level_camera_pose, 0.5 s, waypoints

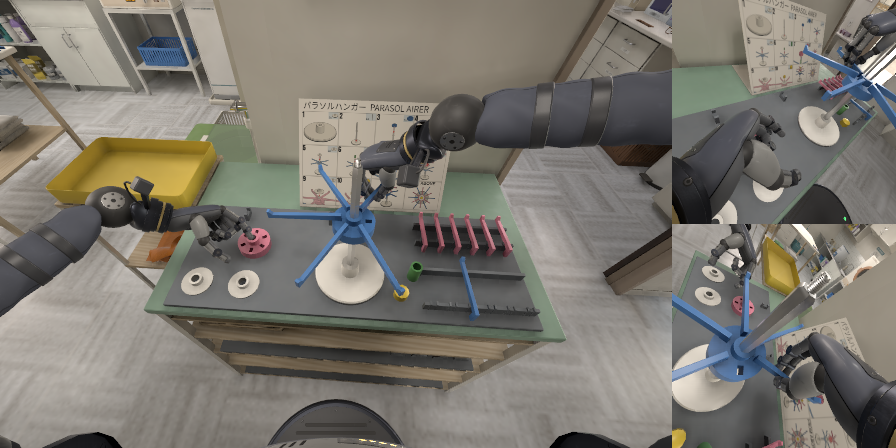R 76 400 404, 3 100 7, -83 -1 56, 3, tips 15 37 125, 24 55 125, 6 55 126, -10 42 56, -22 42 51. L -209 483 335, 67 60 -44, -43 -17 -89, 38, tips 15 -10 124, 15 -83 126, 6 -44 74, -10 -40 66, -21 -39 60. Base. Head 0 51. Camera 627, 0 78 63, 100 0 0
R519600351503600507417499556003t500500500i500500500m500500500r500500500l500500500 L448621334567560456457483411038t500500500i500500500m500500500r500500500l500500500 B500500500 E500500

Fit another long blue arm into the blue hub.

R519599351504600508417498556011t500495500i500505500m500505500r500499500 L448621334567560456457483411039m501500500r500499499l500500499
